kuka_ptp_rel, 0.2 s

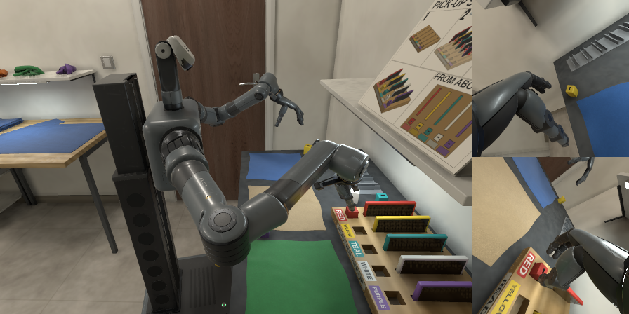R joints 23 78 -15 117 95 -60 -49, 559 -275 880, 35 -8 -93, 23 97 0, 46, tips 17 16 124, 26 78 124, 6 78 125, -13 40 67. L joints 29 59 -11 128 51 -96 45, 548 258 952, 0 0 -100, -100 0 0, 96, tips 17 13 122, 29 -106 123, 6 -107 125, -18 -107 121. Torso joints 520. Base. Camera 140 -881 1379, 11 89 -45, 99 -15 -5

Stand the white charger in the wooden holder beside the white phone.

R: PTP_REL {A1 4.14, A2 -1.84, A3 -5.13, A4 2.54, A5 -9.34, A6 1.44, A7 12.69}
R: GRIP(45.9)
